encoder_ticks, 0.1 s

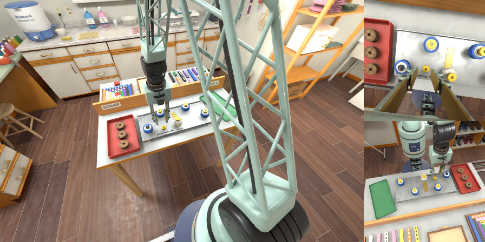R joints -11 31 128 3 21 9, 604 116 83, 0 2 -100, 0 -100 -2, 47. Torso joints 143. Camera 52 183 707, 61 -22 -76, -33 -94 0
1924,2401,3502,2078,2287,2145,47,143

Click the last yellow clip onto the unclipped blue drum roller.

1925,2423,3509,2049,2259,2171,47,143
